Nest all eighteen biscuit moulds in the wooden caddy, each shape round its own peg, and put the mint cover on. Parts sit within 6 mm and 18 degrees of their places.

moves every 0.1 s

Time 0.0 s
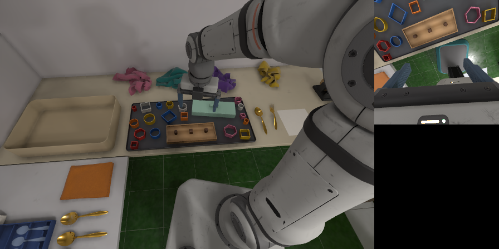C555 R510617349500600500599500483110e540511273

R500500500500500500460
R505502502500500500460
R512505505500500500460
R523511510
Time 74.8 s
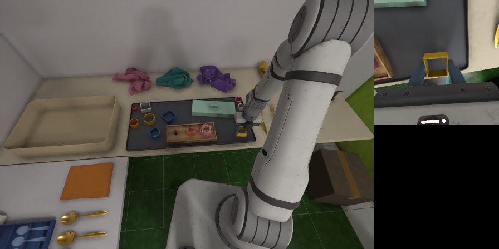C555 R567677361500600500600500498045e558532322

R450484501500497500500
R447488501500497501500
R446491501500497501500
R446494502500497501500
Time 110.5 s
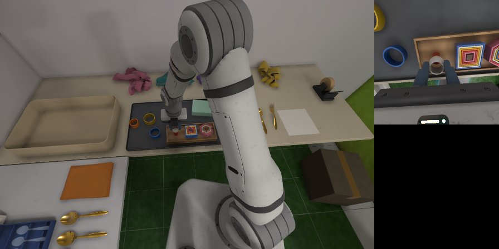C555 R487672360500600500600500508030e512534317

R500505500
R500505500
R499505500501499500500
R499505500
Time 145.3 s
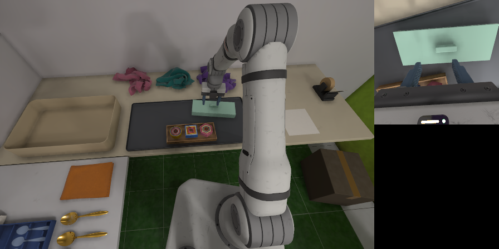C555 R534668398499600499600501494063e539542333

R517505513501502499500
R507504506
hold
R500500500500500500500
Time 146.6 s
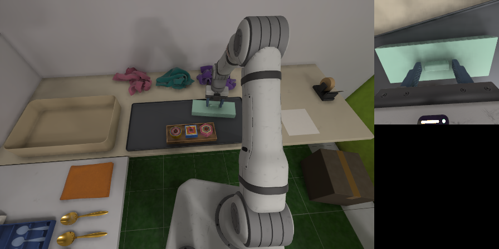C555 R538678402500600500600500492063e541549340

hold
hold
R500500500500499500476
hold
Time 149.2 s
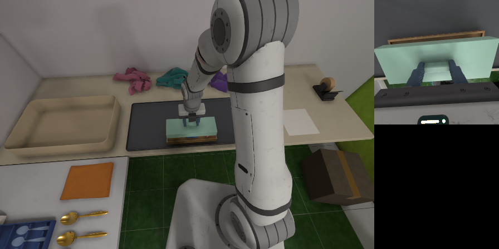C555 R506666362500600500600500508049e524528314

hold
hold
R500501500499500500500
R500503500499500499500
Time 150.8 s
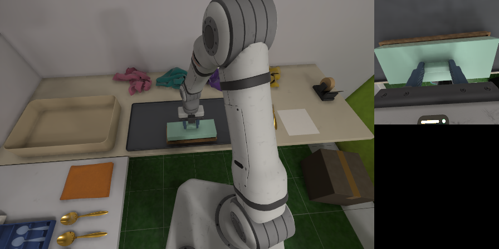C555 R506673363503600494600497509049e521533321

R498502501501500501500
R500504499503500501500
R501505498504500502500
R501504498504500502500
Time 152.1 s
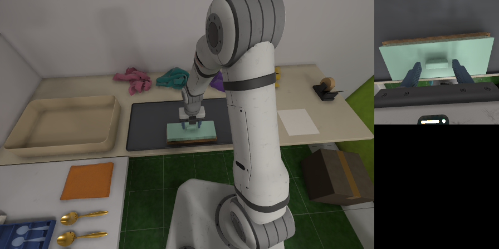C555 R506670362500600500600500509064e523531319

R500459499
R500454499
R500456500
R500466500
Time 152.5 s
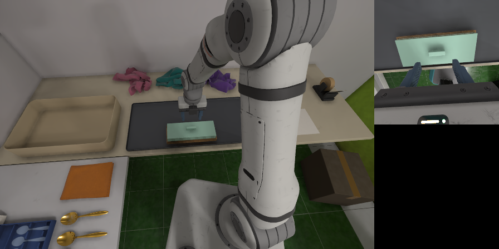C555 R506652363500600500600500509064e527523306

R500478500
R500490500
hold
R500500500
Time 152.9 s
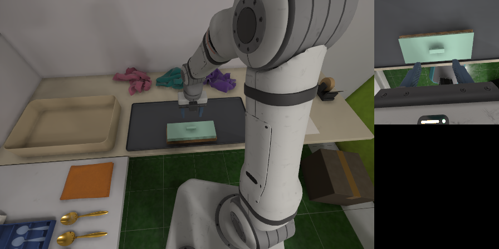C555 R506648362500600500600500509064e529520302

hold
hold
hold
hold
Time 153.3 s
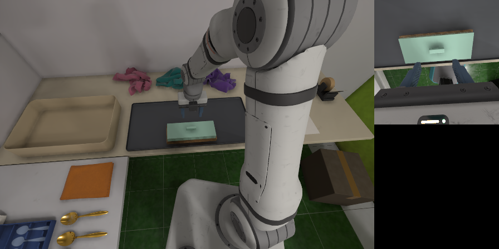C555 R506648362500600500600500509064e529520302

hold
hold
hold
hold
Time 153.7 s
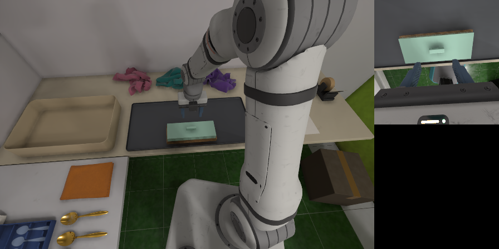C555 R506648362500600500600500509064e529520302

done
